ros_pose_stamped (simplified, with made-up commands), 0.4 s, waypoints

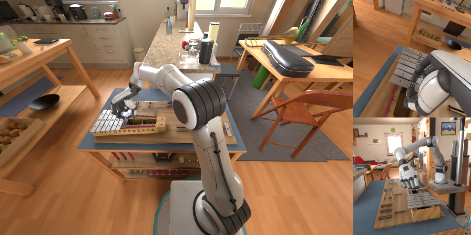R 477 451 827, -30 -3 -95, 4 100 -4, 6, tips 24 47 155, 25 84 157, 9 64 89, -14 61 79, -31 59 72. Base. Head 0 48. Camera 20 158 1348, 67 0 -74, 0 -100 0
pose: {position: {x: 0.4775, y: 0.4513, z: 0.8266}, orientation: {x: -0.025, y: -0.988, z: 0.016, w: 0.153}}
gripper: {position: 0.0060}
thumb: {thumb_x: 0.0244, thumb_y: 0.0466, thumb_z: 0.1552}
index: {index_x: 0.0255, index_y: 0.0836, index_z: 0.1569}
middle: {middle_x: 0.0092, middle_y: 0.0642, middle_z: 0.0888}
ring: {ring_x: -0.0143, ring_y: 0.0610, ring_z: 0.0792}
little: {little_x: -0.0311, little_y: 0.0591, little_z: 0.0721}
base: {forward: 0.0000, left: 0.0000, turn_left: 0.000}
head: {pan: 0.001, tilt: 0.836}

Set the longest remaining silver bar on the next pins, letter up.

pose: {position: {x: 0.4775, y: 0.4553, z: 0.8246}, orientation: {x: -0.025, y: -0.987, z: 0.016, w: 0.157}}
gripper: {position: 0.0000}
thumb: {thumb_x: 0.0253, thumb_y: 0.0536, thumb_z: 0.1522}
index: {index_x: 0.0263, index_y: 0.0786, index_z: 0.1549}
ring: {ring_x: -0.0150, ring_y: 0.0611, ring_z: 0.0792}
little: {little_x: -0.0302, little_y: 0.0584, little_z: 0.0731}
base: {forward: 0.0002, left: -0.0007, turn_left: 0.000}
head: {pan: 0.003, tilt: 0.837}
